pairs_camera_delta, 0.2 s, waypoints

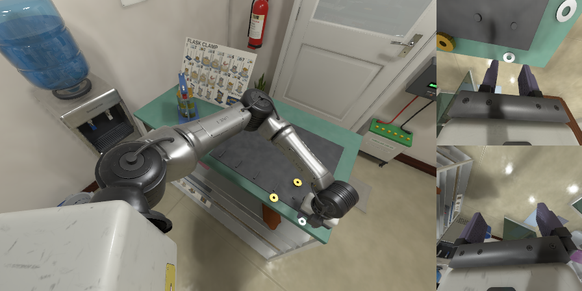R 357 521 75, 0 61 80, 12 79 -60, 94. L 304 241 590, 0 60 80, 80 48 -36, 40. Base. Head 83 53. Camera 674, 0 -61 -80

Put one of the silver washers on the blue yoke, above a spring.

R: position x=+0 y=+0 z=+0 | L: position x=+0 y=+16 z=+22 | base forward=+0 left=+0 turn_left=+0.0 | head pan=-0.1 tilt=+0.0
